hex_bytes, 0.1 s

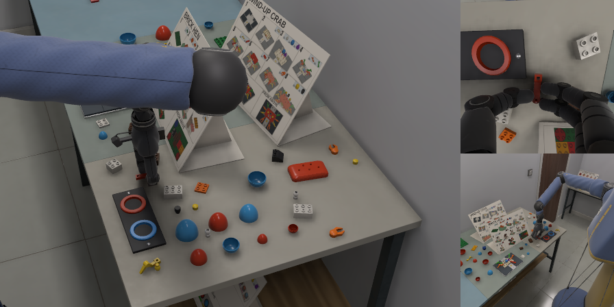R -204 1178 1256, 1 100 0, -28 0 96, 9, tips 0 -17 158, 15 15 160, -15 14 160. Base. Camera 1999, 1 66 75, 100 -1 0

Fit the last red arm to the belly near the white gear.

810850766809803787FFF800800800800800800800800800800800800
